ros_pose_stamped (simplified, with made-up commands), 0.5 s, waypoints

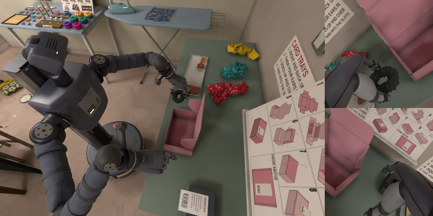R 558 -196 1006, 13 20 -97, 96 22 17, 71, tips 16 -12 123, 15 106 124, 6 43 74, -10 40 66, -21 39 60. L 551 204 918, 0 0 -100, -100 5 0, 68, tips 15 -8 127, 23 -90 128, 6 -91 126, -10 -43 56, -22 -41 51. Base. Camera 643 -344 1605, -19 53 -83, 96 26 -6
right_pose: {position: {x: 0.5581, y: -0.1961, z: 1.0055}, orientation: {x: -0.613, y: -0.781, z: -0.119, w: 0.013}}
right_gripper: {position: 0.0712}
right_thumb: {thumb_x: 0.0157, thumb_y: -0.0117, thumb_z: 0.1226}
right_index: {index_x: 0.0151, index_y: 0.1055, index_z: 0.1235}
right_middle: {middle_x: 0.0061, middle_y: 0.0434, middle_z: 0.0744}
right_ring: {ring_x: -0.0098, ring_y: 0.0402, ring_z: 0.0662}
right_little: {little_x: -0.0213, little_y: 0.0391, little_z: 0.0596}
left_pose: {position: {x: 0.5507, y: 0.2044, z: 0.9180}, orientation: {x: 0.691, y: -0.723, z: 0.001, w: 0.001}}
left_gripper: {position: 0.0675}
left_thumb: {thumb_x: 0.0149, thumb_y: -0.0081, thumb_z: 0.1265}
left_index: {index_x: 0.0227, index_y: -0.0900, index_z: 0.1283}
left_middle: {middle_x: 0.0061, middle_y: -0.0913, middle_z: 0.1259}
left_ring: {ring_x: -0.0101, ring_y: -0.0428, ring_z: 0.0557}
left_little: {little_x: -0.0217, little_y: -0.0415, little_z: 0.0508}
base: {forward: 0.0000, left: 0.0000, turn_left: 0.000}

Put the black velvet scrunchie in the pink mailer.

right_pose: {position: {x: 0.5582, y: -0.1961, z: 1.0054}, orientation: {x: -0.613, y: -0.781, z: -0.120, w: 0.013}}
right_thumb: {thumb_x: 0.0156, thumb_y: -0.0118, thumb_z: 0.1226}
right_middle: {middle_x: 0.0061, middle_y: 0.0433, middle_z: 0.0743}
right_ring: {ring_x: -0.0099, ring_y: 0.0402, ring_z: 0.0656}
right_little: {little_x: -0.0210, little_y: 0.0391, little_z: 0.0592}
left_pose: {position: {x: 0.5512, y: 0.0872, z: 0.9192}, orientation: {x: 0.711, y: -0.703, z: 0.001, w: 0.001}}
left_gripper: {position: 0.0529}
left_thumb: {thumb_x: 0.0154, thumb_y: -0.0157, thumb_z: 0.1267}
left_index: {index_x: 0.0227, index_y: -0.0892, index_z: 0.1273}
left_middle: {middle_x: 0.0061, middle_y: -0.0892, middle_z: 0.1258}
left_ring: {ring_x: -0.0103, ring_y: -0.0431, ring_z: 0.0553}
left_little: {little_x: -0.0213, little_y: -0.0415, little_z: 0.0508}
base: {forward: 0.0001, left: 0.0000, turn_left: 0.000}
